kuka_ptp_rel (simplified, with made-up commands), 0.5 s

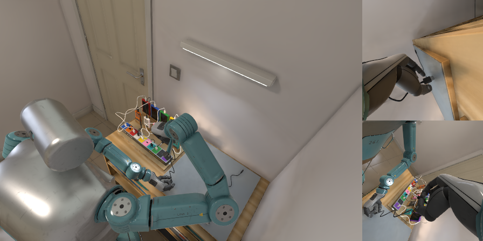R joints 96 60 -36 125 113 -93 -11, 349 -211 1245, 29 -6 -95, 20 98 0, 0, tips 19 36 106, 20 53 108, 6 46 62. L joints 60 -2 -105 82 -18 -24 8, 395 -237 841, 77 -44 -45, 50 87 0, 17, tips 15 -24 124, 15 -70 125, 6 -43 74. Torso joints 319. Base. Camera -62 -441 1843, 65 27 -71, 46 -88 9

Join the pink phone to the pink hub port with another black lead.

R: GRIP(0.3)
L: GRIP(7.2)
L: SET_thumb({thumb_x 0.0, thumb_y -8.2, thumb_z 0.0})
L: SET_index({index_x -0.2, index_y 6.6, index_z -0.1})
